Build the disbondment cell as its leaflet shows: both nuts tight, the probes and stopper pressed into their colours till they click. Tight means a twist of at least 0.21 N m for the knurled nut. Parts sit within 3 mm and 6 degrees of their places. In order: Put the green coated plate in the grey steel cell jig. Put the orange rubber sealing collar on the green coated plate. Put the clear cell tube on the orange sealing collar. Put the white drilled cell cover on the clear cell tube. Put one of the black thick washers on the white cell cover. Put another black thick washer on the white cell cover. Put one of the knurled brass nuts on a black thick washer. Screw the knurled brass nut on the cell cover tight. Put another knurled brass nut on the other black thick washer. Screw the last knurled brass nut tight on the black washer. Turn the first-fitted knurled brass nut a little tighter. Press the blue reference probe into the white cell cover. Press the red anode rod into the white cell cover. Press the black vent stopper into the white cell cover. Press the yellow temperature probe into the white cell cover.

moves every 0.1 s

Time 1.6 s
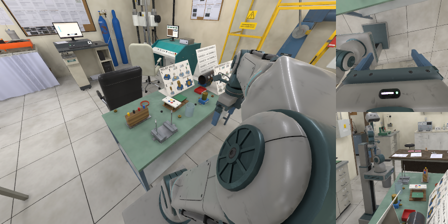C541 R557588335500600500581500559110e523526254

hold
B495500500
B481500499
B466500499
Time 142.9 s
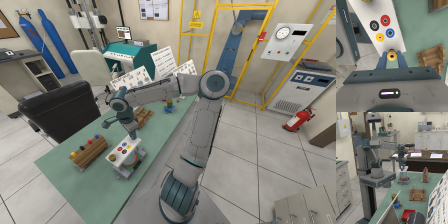C541 R451625337500600500437500578028e537551337

R500499500500553500500
R500499500501553500500
R500499500501553500500
R500499499501553500500
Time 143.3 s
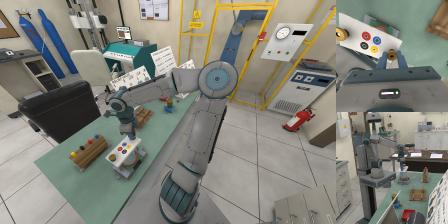C541 R451625337500600500501500600028e533538322

R501499499501553500500
R501498499500553500500e480479463
R501498499500553499500
R501498499500553499500
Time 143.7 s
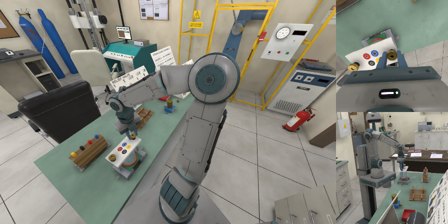C541 R451625337500600500578501563028e524529306

R501498499500553500500
R501497499500552500500
R501497499500552499500
R501497499500553499500
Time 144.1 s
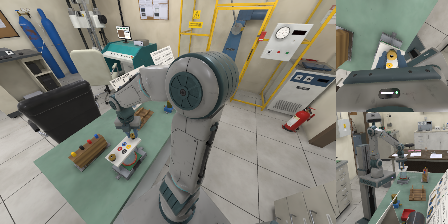C541 R451625337500600500599500490028e512524290

R501497499500553500500
R501497499500553500500
R501497499500553500500
R500497499500553500500
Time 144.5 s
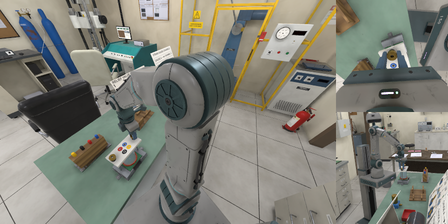C541 R451625337500600500563500422028e507523285

R500497499500552500500
R500497499500552500500
R500497499500553500500
R500497500500553500500
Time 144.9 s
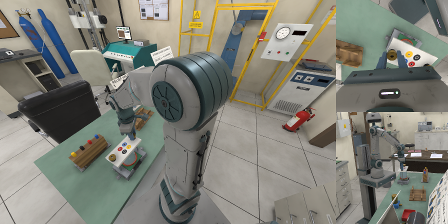C541 R451626337500600500490500401028e506523284

R500497500500553500500
R500497500500540500500
R500497500500519500500
hold
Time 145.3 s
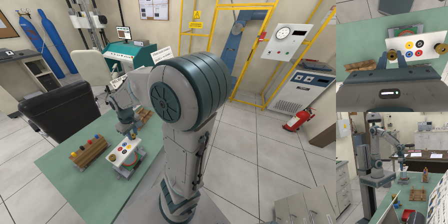C541 R451626337500600500447500415028e505523284

hold
R500500500
hold
hold
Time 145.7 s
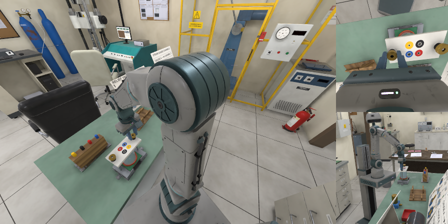C541 R451626337500600500447500415028e505523284

hold
R500500500500500500512
hold
hold
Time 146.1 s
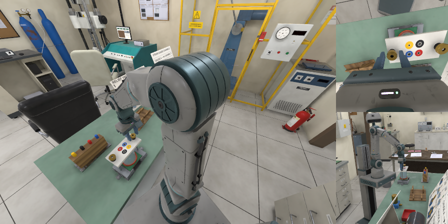C541 R451626337500600500447500415040e505523284

hold
R501500500500498500500
R500499500500480500500
R500497500500459500500
R500497500500449500500
